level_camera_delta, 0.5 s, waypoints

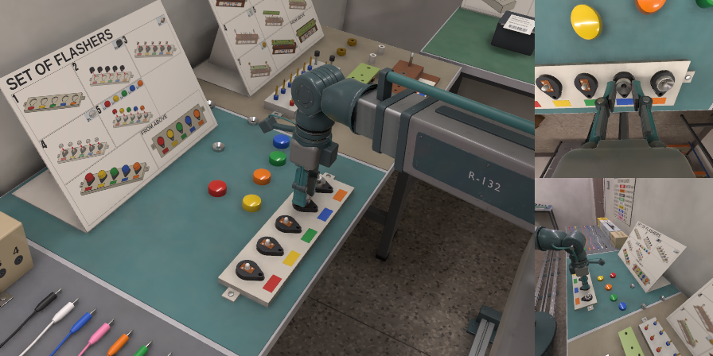R 118 727 849, 0 100 0, 50 0 87, 26. Camera 771, 4 63 77, 100 -6 0

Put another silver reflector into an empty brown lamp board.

R500506500500500500514
